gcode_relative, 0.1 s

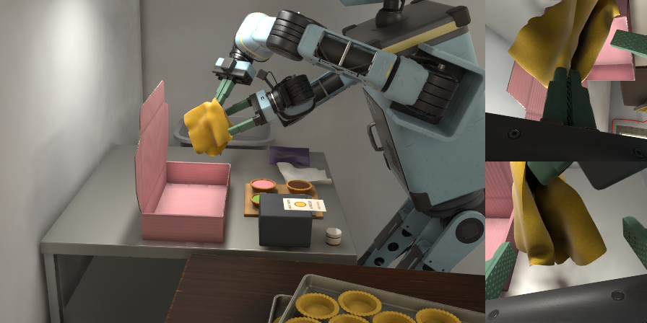R 500 -30 151, 90 5 -44, 14 -98 17, 110. L 533 -20 211, 40 56 -73, -81 59 1, 2. Base. Camera 460 1450 580, 0 -94 -35, -100 -1 3

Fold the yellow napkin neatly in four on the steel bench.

T1 G91 G1 X4.5 Y0.3 Z-2.2
T2 G91 G1 X0.0 Y0.0 Z0.0 A0.0 B0.0 C0.0 S0.5
